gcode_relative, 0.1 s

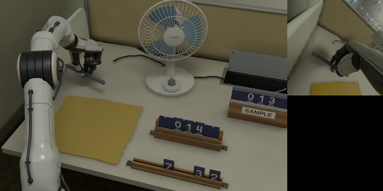R 705 440 90, 3 0 -100, 100 -2 3, 7, tips 21 49 177, 34 78 178, 9 78 178, -14 60 80, -31 60 72. Base. Camera -326 -580 1046, 65 46 -60, 57 -82 -1

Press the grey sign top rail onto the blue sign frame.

G91 G1 X-0.1 Y-13.7 Z15.1 A0.0 B0.0 C0.0 S0.0
